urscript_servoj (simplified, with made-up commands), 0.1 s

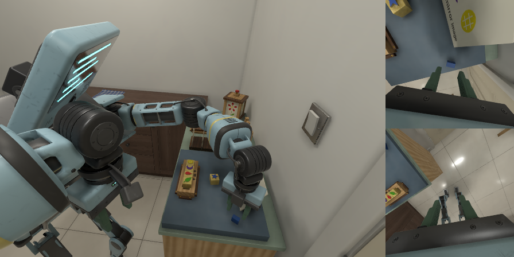R joints 152 23 -87 103 -58 98 -97, 404 -59 261, 0 0 -100, 0 -100 0, 46. L joints 131 25 -99 68 -78 91 -57, 625 180 103, 0 -1 -100, 99 -17 0, 40. Torso joints 371. Base. Camera 632 -199 617, -35 77 -53, 90 44 4
right: servoj([2.6461, 0.4040, -1.5219, 1.7937, -1.0098, 1.7049, -1.7005])
right: rq_move(149)
left: servoj([2.2919, 0.4382, -1.7194, 1.1889, -1.3695, 1.5826, -0.9983])
left: rq_move(162)
set_torso([0.371])
set_base([0.000, 0.000, 0.0000])

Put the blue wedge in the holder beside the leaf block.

right: servoj([2.6449, 0.4052, -1.5222, 1.7941, -1.0101, 1.7045, -1.7013])
left: servoj([2.2902, 0.4408, -1.7186, 1.1938, -1.3765, 1.5738, -1.0038])
